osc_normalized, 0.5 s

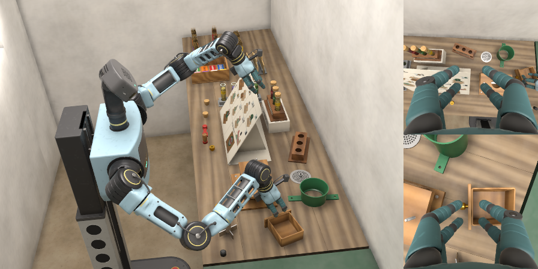R 581 -135 890, 32 10 -94, 31 -95 0, 28, tips 19 -22 131, 19 23 131, -19 23 131, -19 -22 131. L 569 227 1203, 50 2 -87, 5 -100 0, 39, tips 19 27 131, 19 -28 131, -19 -27 131, -19 27 131. Base. Camera 328 -1355 2175, 0 80 -60, 99 -6 -8

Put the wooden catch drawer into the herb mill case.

[0.020, 0.007, -0.134, 0.000, 0.000, 0.000, 0.50, 0.000, 0.000, 0.000, 0.000, 0.000, 0.000, 0.000, 0.000, 0.000, 0.000, 0.000, 0.000, 0.000, 0.000, 0.000, 0.000, 0.000, 0.000, 0.31, 0.000, 0.000, 0.000, 0.000, 0.000, 0.000, 0.000, 0.000, 0.000, 0.000, 0.000, 0.000, 0.000, 0.000, 0.000]
